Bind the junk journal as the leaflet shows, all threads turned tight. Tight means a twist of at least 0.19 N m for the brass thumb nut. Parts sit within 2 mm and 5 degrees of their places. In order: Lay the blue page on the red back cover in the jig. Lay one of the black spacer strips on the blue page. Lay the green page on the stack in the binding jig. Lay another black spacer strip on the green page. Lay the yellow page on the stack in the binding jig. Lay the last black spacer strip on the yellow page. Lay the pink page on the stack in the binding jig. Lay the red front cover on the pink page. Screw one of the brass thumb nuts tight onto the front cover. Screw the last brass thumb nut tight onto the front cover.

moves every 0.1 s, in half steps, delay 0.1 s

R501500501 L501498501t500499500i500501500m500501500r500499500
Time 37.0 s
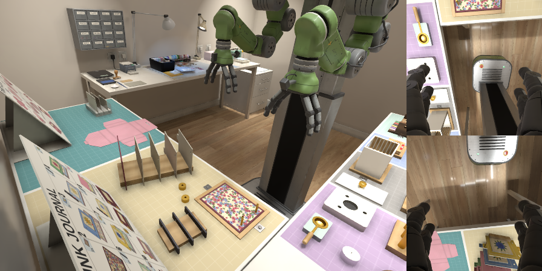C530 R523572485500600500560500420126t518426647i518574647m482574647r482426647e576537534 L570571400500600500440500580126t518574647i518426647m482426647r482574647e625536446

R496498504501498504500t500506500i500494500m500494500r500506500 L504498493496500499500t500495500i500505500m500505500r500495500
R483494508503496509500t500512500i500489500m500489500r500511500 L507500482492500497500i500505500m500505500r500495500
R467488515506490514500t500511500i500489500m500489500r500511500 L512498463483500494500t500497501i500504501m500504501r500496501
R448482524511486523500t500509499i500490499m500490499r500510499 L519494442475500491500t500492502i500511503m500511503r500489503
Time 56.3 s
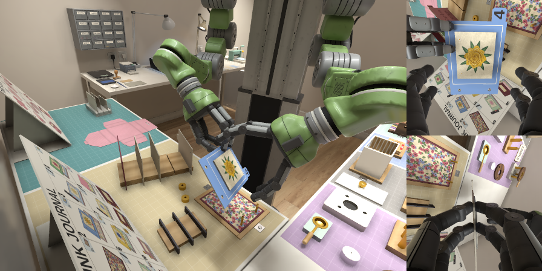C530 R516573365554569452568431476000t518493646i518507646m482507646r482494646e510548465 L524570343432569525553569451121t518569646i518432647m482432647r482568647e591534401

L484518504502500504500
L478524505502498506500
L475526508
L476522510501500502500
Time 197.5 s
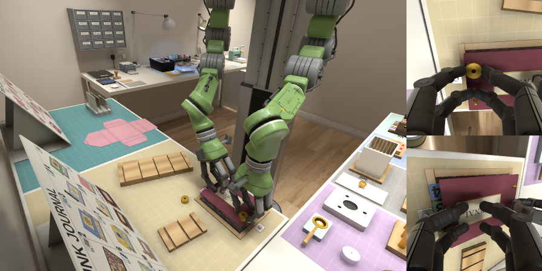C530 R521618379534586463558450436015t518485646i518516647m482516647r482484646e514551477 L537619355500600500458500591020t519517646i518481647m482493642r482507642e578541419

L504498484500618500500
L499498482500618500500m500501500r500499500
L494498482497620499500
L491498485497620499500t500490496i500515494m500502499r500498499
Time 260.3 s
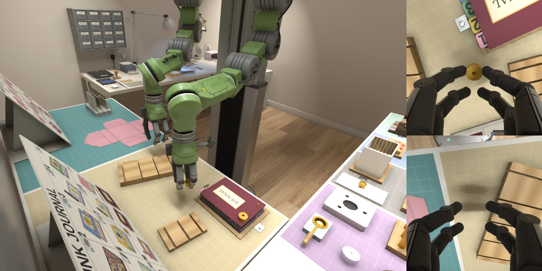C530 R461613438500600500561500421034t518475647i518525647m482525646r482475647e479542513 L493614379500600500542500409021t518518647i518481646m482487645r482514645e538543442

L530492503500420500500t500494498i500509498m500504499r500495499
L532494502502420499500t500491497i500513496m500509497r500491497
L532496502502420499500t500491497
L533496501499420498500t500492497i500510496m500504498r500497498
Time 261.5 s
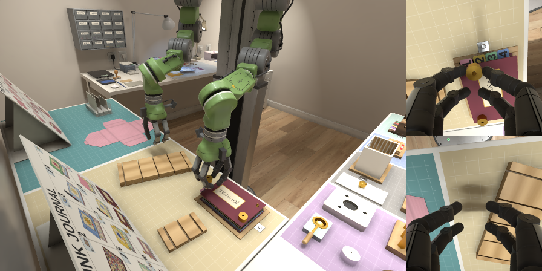C530 R461613438500600500561500421034t518475647i518525647m482525646r482475647e479542513 L514612378500600501579499561021t518518647i518481647m482487645r482514645e548539447

L533498501499420498500m500504499r500496499
L533498501499420498500t500494498
L533496501497420499500m500502500r500498500
L533498501498420501500m500501500r500499500
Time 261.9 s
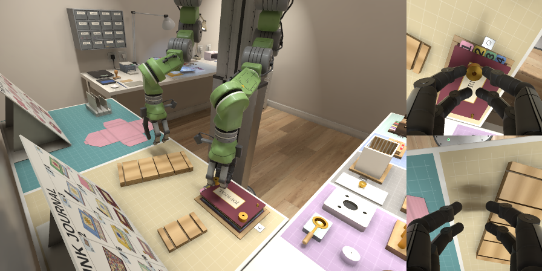C530 R461613438500600500561500421034t518475647i518525647m482525646r482475647e479542513 L521612378501600501531499595020t518518646i518482646m482491644r482510644e550538449

L533498501500420500500t500495498i500507498m500498500r500502500
L533498501500420500500t500496499i500505499m500497501r500503501
L533498501499420498500t500497499i500504499m500496501r500504501
L532500502499420498500i500505499
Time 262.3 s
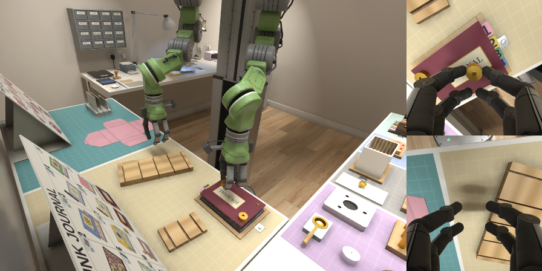C530 R461613438500600500561500421034t518475647i518525647m482525646r482475647e479542513 L528612378500600501472500596020t518518646i518481647m482489644r482511645e553537450

L532498499498420501500r500501500
L533498501498420501500t500496499i500507498m500501500r500499500
Re499498498 L533498501500420500500t500495499i500508498m500502500r500498500e510508506
L533496501500420500500r500498499e509508504
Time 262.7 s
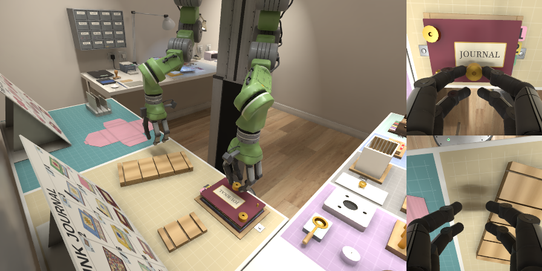C530 R461613438500600500561500421034t518475647i518525647m482525646r482475647e479542513 L535612377500600500422500563020t518518647i518481647m482488645r482512645e555536451

L533498501500420500500i500507498r500499500e509502504
Re499496498 L531498500499422498500t500496498i500505498m500499500r500501500e508506505
L527508502499434498500t500497499i500504499m500497501r500503501e507510503
L520512502500450500500t500498499i500503499r500503501e505506501
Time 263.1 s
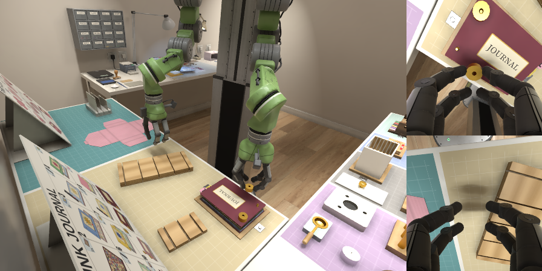C530 R461613438500600500561500421034t518475647i518525647m482525646r482475647e479541513 L542612377500600500401500510020t518518647i518481647m482489645r482512645e557537452

L513514502500470500500m500497501r500503501
L507514503499488498500i500503499
hold
L499500503500500500500t500497499i500504499m500501500r500499500
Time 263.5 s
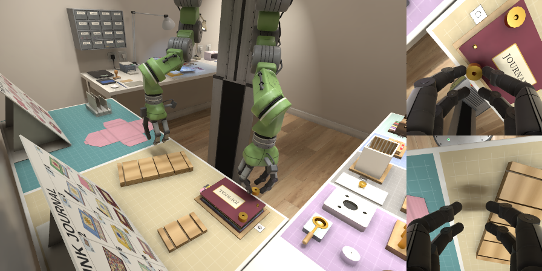C530 R461613438500600500561500421034t518475647i518525647m482525646r482475647e479541513 L545616377500600500400500491021t518518647i518481647m482486646r482515646e557538452

Lt500496499i500506498m500502499
L499498503r500498499
hold
L499498503498500501500
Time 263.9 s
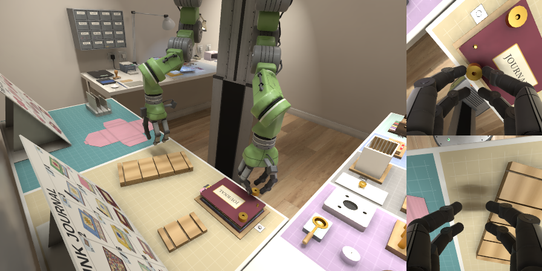C530 R461613438500600500561500421034t518475647i518525647m482525646r482475647e479541513 L545616377500600500400500491020t518518647i518481647m482487645r482513645e557538452

L499498498i500504499m500499501r500501501
L501498490t500497499
L502498480
L501498471t500498499i500504499m500499500r500501500
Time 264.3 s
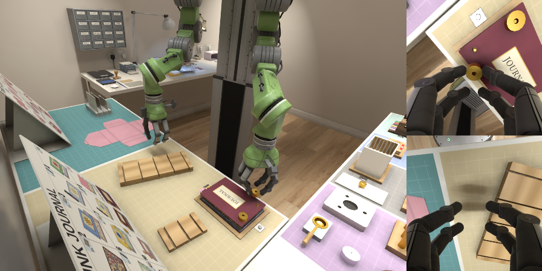C530 R461612438500600500561500421034t518475647i518525647m482525646r482475647e479541513 L545616375500600500400500491021t518518647i518481647m482486646r482514646e557538449

L502498468i500503499
L502498473m500499500r500501500
L501500483i500504499m500501500
L500504493t500495499i500507498m500503499r500497499
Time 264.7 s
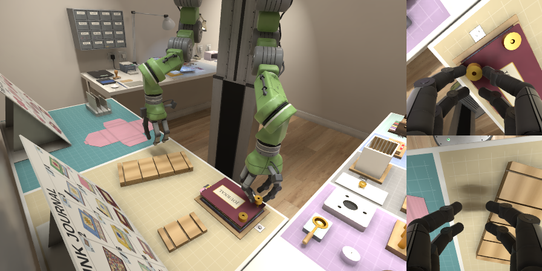C530 R461613438500600500561500421034t518475647i518525647m482525646r482475647e479541513 L545616368500600500400500491021t518518647i518481647m482486646r482515646e557538443

L500506500
L499506503
L499506503t500496499i500506498r500499500
L499506503t500497499i500505498m500499500r500501500
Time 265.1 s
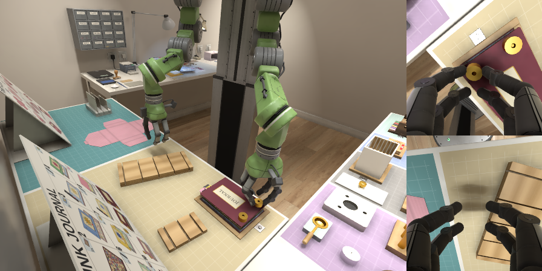C530 R461612438500600500561500421034t518475647i518525647m482525646r482475647e479541513 L545618368500600500400500491020t518518647i518481647m482488645r482512645e557538443

Lt500498499i500504499m500498501r500502501
Lr500503501
Li500503499m500498501
hold
Lm500498500r500501500
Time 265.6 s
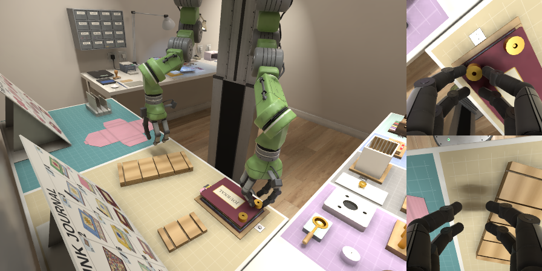C530 R461613438500600500561500421034t518475647i518525647m482525646r482475647e479541513 L545619368500600500400500491021t518518647i518481647m482485646r482515646e557539443

Lt500498499i500503499
Lr500501500
Li500504499m500501500r500499500
Lt500496499i500507498m500504499r500497499
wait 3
L505496504500548500500r500499500
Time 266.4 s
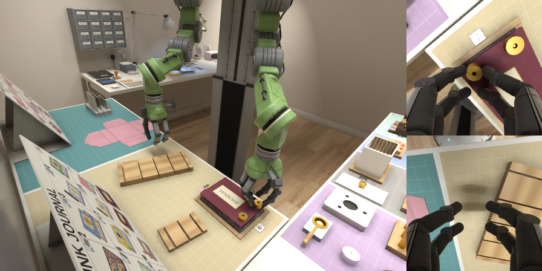C530 R461613438500600500561500421034t518475647i518525647m482525646r482475647e479541513 L545619368500600500400500491020t518518647i518482647m482488645r482513645e557538443

L511496503500596500500
L513498499500614500500
L514498496499618498500
L513498495500618500500t500495498i500507497m500501499r500499499
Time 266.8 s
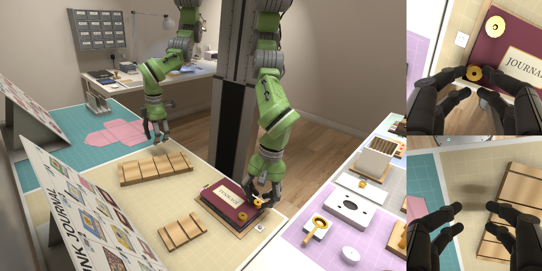C530 R461613438500600500561500421034t518475647i518525647m482525646r482475647e479541513 L548619367500600500423500564020t518518647i518482647m482488645r482512645e557541443

L511498491500616500500i500508497m500502499r500498499
L507498489498618501500t500494498m500502499r500498499
L504496488498618501500t500492497i500511496m500505498r500495498
L502496487499616498500t500491497i500512496m500505498r500495498
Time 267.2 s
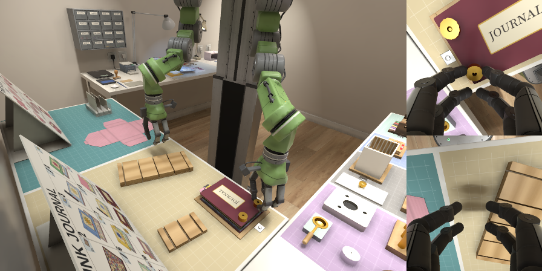C530 R461613438500600500561500421034t518475647i518525647m482525646r482475647e479541513 L549619365499600500499500600019t519517647i518482646m482491644r482510644e558543441

L499496487499616498500i500513496
L495496487500616500500i500512496r500498500
L491496489500618500500t500493497i500511496m500501500r500499500
L489496493498618501500t499493498i500509497m500499501r500501501
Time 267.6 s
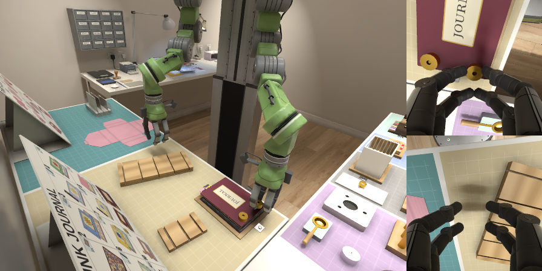C530 R461613438500600500561500421034t518475647i518525647m482525646r482475647e479541513 L548619362500600500575500566019t519517647i518482647m482493643r482507643e557544437

L487498494498618501500t499494498i500508497m500498501r500502501
L486498497500618500500t499495499i500507498m500498501r500503501
L484496500499616498500t500496499i501506498m500497501r500503501
L485498502499616498500m500497501r500503501
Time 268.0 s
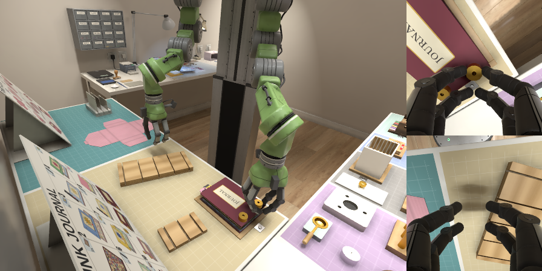C530 R461612438500600500561500421034t518475647i518525647m482525646r482475647e479541513 L545619361500600500599500485020t518518647i518482647m482491644r482510644e556546437

L485498506500616500500t500497499i501505498m500496501r500503501
L486498508500618500500i501505499r500503501
L488498512498618501500i501505499
L490498515500618500500i501507498m500500501r500501500
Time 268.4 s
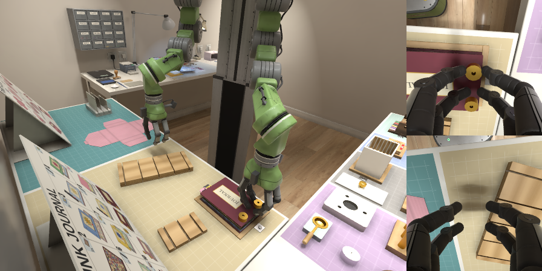C530 R461613438500600500561500421034t518475647i518525647m482525646r482475647e479541513 L543619362500600500552500415020t519517647i518480647m482487645r482513645e555549438

L493498516500618500500t500496499i501509497m500502500r500498499
L497498518500618500500i501509497
L500498516500610500500i501508498
L500498512500568500500t499497499i501507498m500499500r500501501
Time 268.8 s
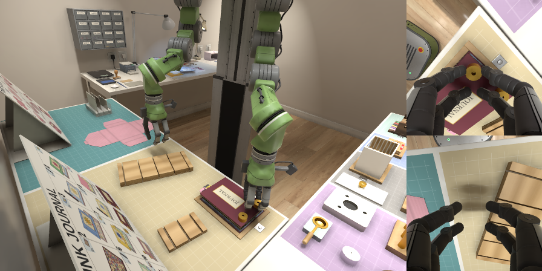C530 R461613438500600500561500421034t518475647i518525647m482525646r482475647e479541513 L542619365500600500471500404020t519517647i518481647m482489645r482511645e555552441

L500498507500526500500t499498499i501506498m500498500r500502501
L499498503i501505498r500503501
Li501504499m500498501
Lt500499499i501503499r500501500
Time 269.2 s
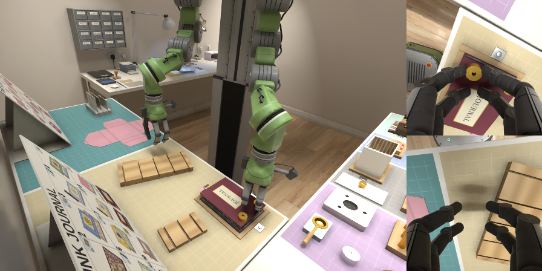C530 R461613438500600500561500421034t518475647i518525647m482525646r482475647e479541513 L542619365500600500460500408020t518517647i518481647m482487646r482514646e555552442

L499498503500502500500t500499500i500501500m500501500r500499500
L499498503500506500500t500501500i500499500m500501499r500499500
L499498503500502500500t500501500m500500499r500501500
L498498501500488500500t500502500i500498500m500498500r500502500
Re499498498 L498498497498448501500t500503500i500498500m500496500r500503500e499502494
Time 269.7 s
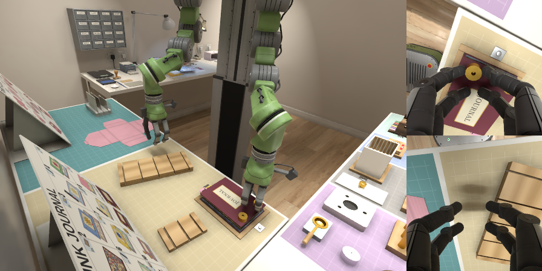C530 R461613438500600500561500421034t518475647i518525647m482525646r482475647e479541513 L542619366500600500459500409023t518519647i518479647m482487645r482514646e555552441

L499498491498408501500t500506500i500495500m500492501r500507500
L502498487500388500500m500491501r500509501
L504496488500386500500i500498500m500492501
L507498489500384500500r500505501
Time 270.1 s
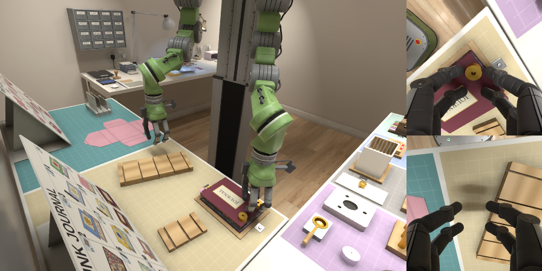C530 R461612438500600500561500421034t518475647i518525647m482525646r482475647e479541513 L542619363500600500525500403033t518524647i518475647m482479646r482521646e555550439

L511498491500384500500i500500499
L512498493500384500500
L514498496500384500500
L513498499500386500500
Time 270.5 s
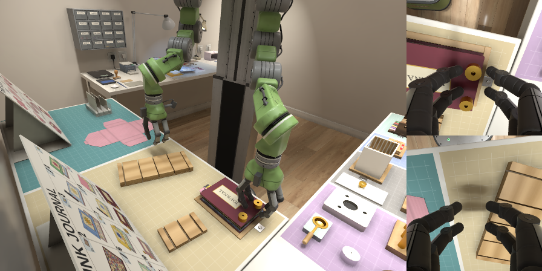C530 R461613438500600500561500421034t518475647i518525647m482525646r482475647e479541513 L544619361500600500590500456034t518525647i518475646m482476646r482525647e556547437

L514498503500386500500
Re499498498 L516498507500384500500e505496501
L514498508500384500500e505498504
Re499508498 L512498512500386500500
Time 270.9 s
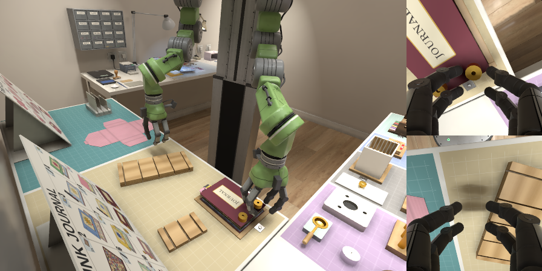C530 R461612438500600500561500421034t518475647i518525647m482525646r482475647e479541513 L547619361500600500592500539034t518525647i518475646m482476646r482525647e557546437

L510498513500386500500
L508498516500384500500
L504498519500384500500
L501498518500386500500
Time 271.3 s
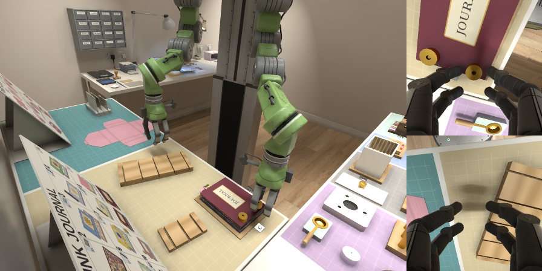C530 R461613438500600500561500421034t518475647i518525647m482525646r482475647e479542513 L549619363500600500532500595034t518525647i518475646m482476646r482525647e558544440

L499498517500384500500
L494498517500384500500
L490498515500386500500
L489498513500386500500
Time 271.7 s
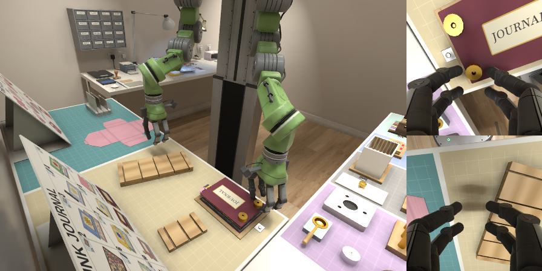C530 R461613438500600500561500421034t518475647i518525647m482525646r482475647e479542513 L549619367500600500449500586034t518525647i518475646m482476646r482525647e558542442

L488498512500384500500
L486498508500384500500
L484498505500384500500t500496500i500502500m500502500r500497500
L485498502500386500500t500494500i500504500m500505500r500495500e494490494
